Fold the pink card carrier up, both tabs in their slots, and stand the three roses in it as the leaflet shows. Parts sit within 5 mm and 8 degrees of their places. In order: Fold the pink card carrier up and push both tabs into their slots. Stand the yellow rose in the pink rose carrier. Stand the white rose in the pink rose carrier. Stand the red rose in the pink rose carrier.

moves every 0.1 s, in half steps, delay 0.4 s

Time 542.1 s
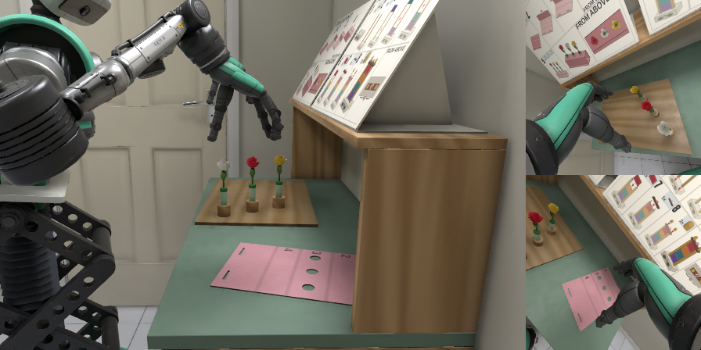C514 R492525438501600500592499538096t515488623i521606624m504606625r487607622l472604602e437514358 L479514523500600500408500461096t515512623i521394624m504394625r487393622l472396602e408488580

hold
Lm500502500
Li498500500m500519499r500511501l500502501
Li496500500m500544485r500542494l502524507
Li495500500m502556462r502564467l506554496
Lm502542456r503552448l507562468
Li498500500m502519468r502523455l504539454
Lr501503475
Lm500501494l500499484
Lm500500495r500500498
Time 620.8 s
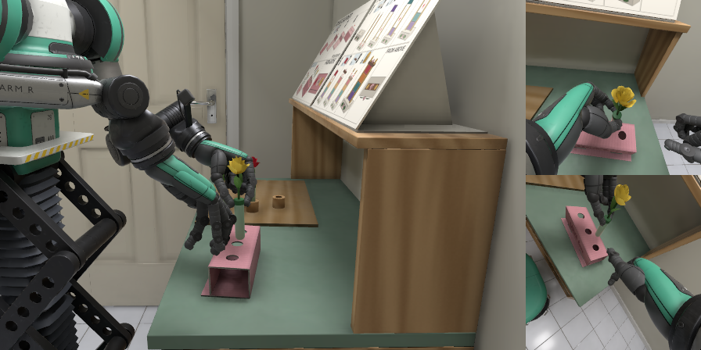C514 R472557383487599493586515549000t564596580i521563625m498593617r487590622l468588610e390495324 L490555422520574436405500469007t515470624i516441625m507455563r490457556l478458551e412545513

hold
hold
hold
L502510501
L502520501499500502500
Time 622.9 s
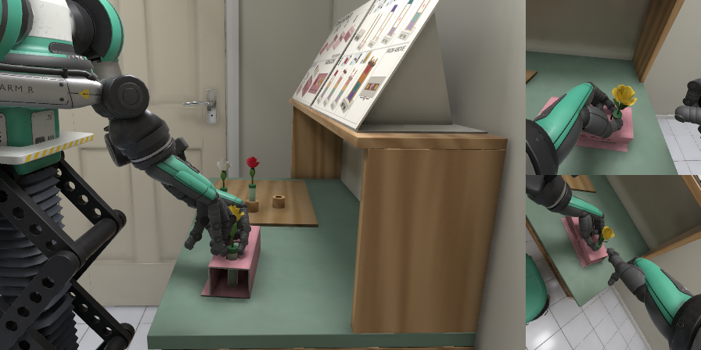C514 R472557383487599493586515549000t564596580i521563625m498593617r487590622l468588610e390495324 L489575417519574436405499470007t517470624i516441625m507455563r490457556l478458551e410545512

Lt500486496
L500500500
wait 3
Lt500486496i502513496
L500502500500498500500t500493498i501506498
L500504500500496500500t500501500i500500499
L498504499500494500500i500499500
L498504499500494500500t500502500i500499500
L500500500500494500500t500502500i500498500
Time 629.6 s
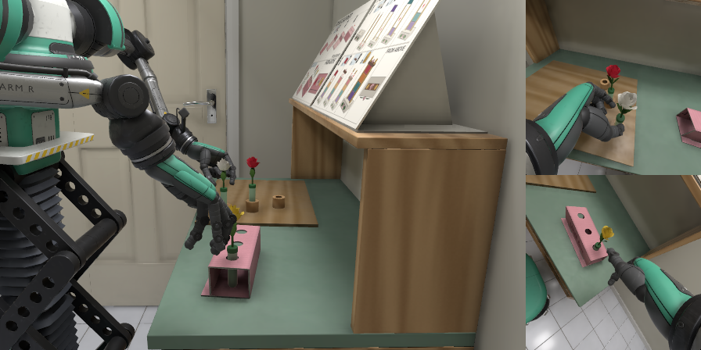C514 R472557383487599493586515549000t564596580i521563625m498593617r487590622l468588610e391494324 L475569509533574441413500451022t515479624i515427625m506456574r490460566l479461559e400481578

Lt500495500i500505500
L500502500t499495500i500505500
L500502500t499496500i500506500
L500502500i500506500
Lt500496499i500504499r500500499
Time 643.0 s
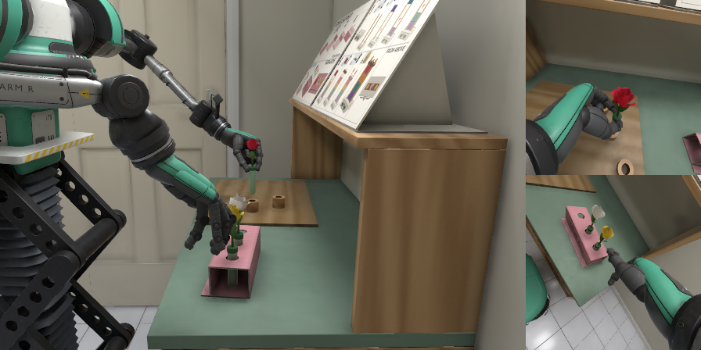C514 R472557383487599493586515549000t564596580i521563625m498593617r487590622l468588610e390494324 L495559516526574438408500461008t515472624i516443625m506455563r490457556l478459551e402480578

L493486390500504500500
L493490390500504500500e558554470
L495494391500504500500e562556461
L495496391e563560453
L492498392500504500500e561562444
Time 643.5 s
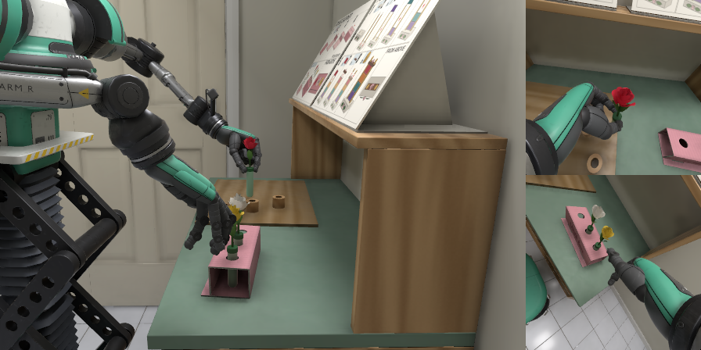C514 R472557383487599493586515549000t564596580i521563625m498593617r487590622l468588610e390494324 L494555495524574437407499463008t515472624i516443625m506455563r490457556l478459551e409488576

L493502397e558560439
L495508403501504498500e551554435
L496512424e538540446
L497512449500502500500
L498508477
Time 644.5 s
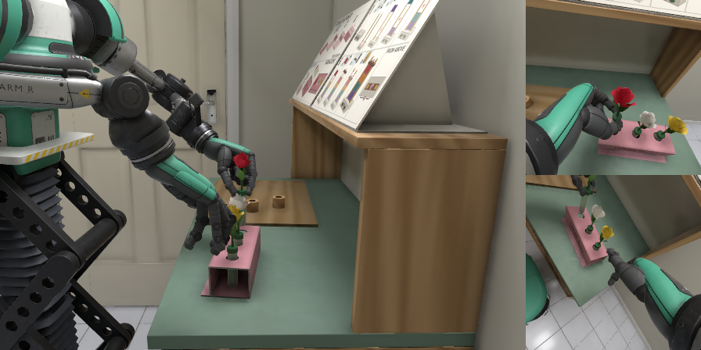C514 R472557383487599493586515549000t564596580i521563625m498593617r487590622l468588610e391494324 L492557449521574436405500469008t515472624i516443625m506455563r490457556l478459551e433513552

L500516494497500497500
L499520496
L500520500
L500524500
L500530500
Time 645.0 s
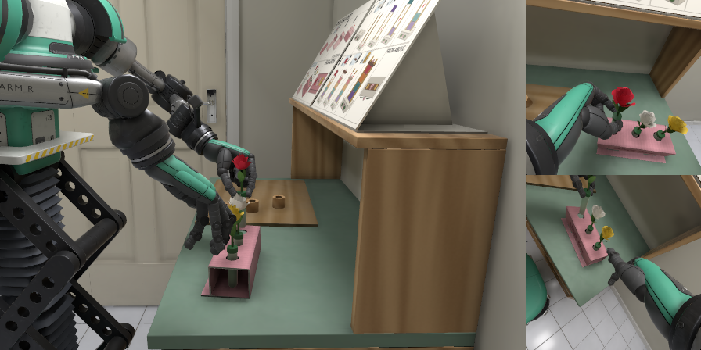C514 R472557383487599493586515549000t564596580i521563625m498593617r487590622l468588610e390494324 L492558448521574436405500469008t515472624i516443625m506455563r490457556l478459551e433513552

L500536500
L500540500
L498538499
L500530500e498508493
L499524502e501504496
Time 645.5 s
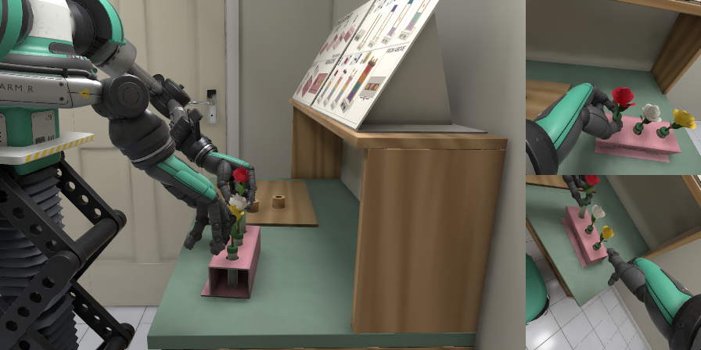C514 R472557383487599493586515549000t564596580i521563625m498593617r487590622l468588610e390494324 L492565448521573435405500469008t515472624i516443625m506455563r490457556l478459551e432516551

L500516500
L498510499
hold
hold
hold
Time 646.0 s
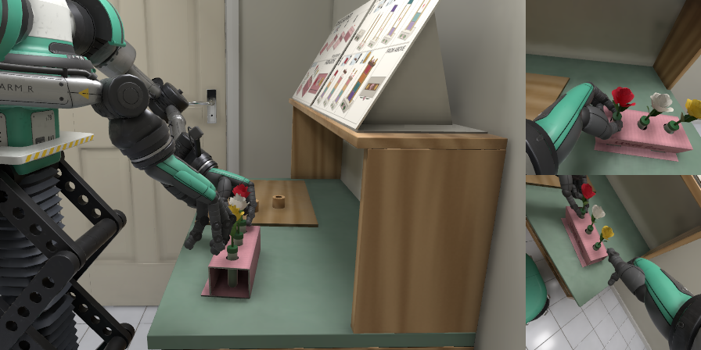C514 R472557383487599493586515549000t564596580i521563625m498593617r487590622l468588610e390494324 L492573448521573435405500469008t515472624i516443625m506455563r490457556l478459551e431519549

L500502500500498500500t501492498i501507498
L500502500500496500500t499500500i500501500
L498502499500494500500t500501500i500499500
Lt500502500i500499500
L498502499502496501500t500502500i500498500
L500500500500494500500t500503500i500497500
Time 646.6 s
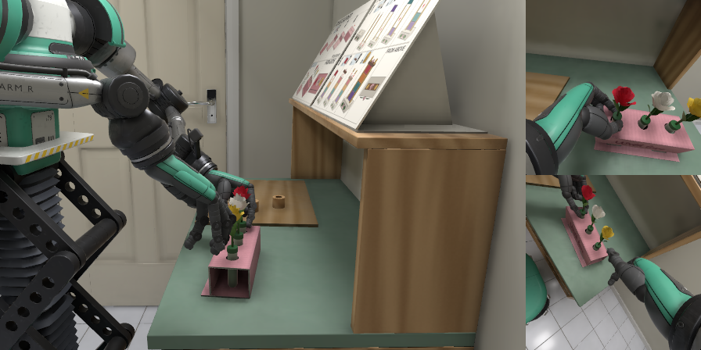C514 R472557383487599493586515549000t564596580i521563625m498593617r487590622l468588610e391494324 L492574448522573435405501468008t516472624i516443625m506455563r490457556l478459551e430520549

L500498500500494500500t500508500i499487499m500502503r500502504l500500502
L500498500500494500500t500512500i499483500m500502505l500501503
L498500499500494500500t499516500i499480500m500501507r500502507l501502506
L498498501t500511500i500486500m500500506r500500504
L494482513500498500500t500505500m500499506r500500504l500500503
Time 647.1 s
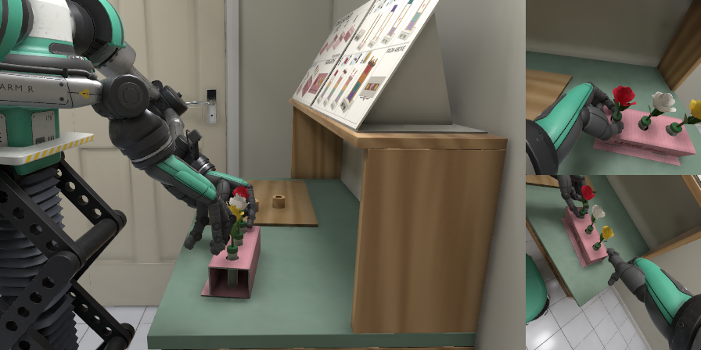C514 R472557383487599493586515549000t564596580i521563625m498593617r487590622l468588610e391494324 L492574448525573437407501464014t516476624i516440626m506455563r490457556l478459551e430521547

L488466528t500499500l500500502
L482450545m500500503r500500502l500500502
L475438555e480450559
L469440562r500501501e472442563
L464448563r500501501e463442560
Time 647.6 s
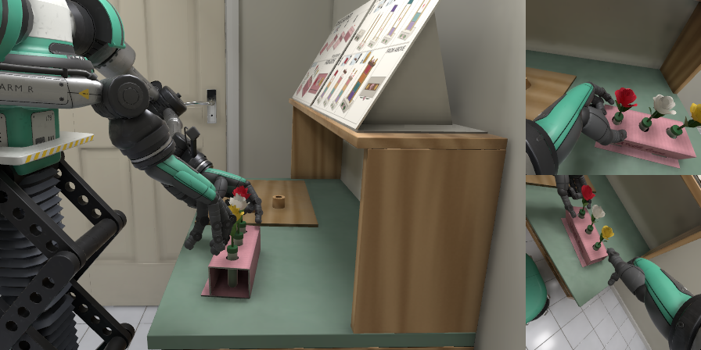C514 R472557383487599493586515549000t564596580i521563625m498593617r487590622l468588610e391494324 L491573449527573437408501460039t515491624i515418625m506457571r490459563l479460557e429522548

L458460561e456444556
L457470559r500500501e453442549
L462482548
L472488536
L485494519
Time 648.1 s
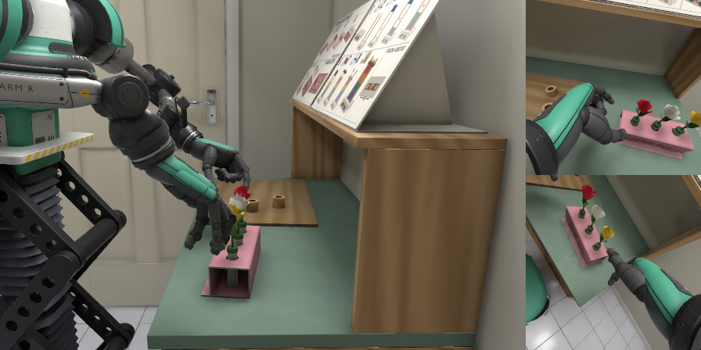C514 R472557383487599493586515549000t564596580i521563625m498593617r487590622l468588610e390494324 L483557465528573438408501460038t515490624i515417625m506457574r490460565l479460559e422509562

hold
hold
hold
L500500500
hold
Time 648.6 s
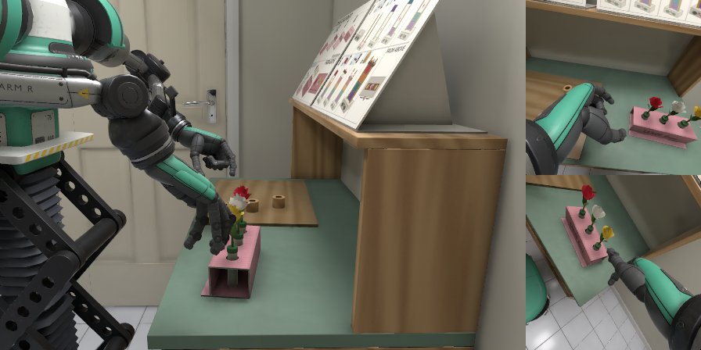C514 R472557383487599493586515549000t564596580i521563625m498593617r487590622l468588610e390494324 L475553474528573438408501460038t515490624i515417625m506457574r490460566l479460559e413498572

hold
hold
hold
hold
hold
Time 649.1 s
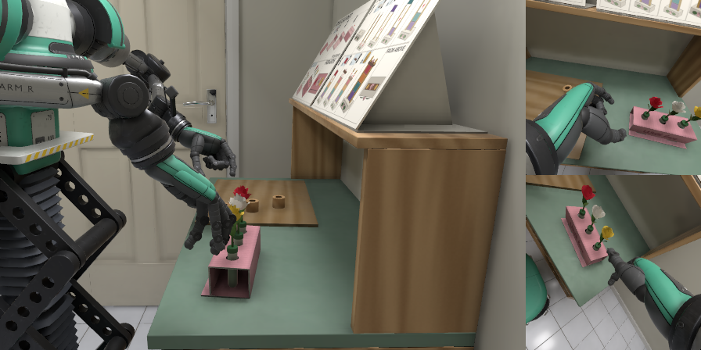C514 R472557383487599493586515549000t564596580i521563625m498593617r487590622l468588610e390494324 L475553474528573438408501460038t515490624i515417625m506457574r490460566l479460559e413498572

hold
hold
hold
hold
hold
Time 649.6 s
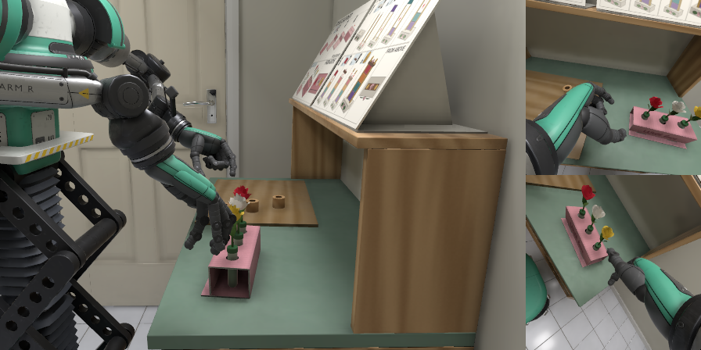C514 R472557383487599493586515549000t564596580i521563625m498593617r487590622l468588610e390494324 L475553474528573438408501460038t515490624i515417625m506457574r490460566l479460559e413498572

done
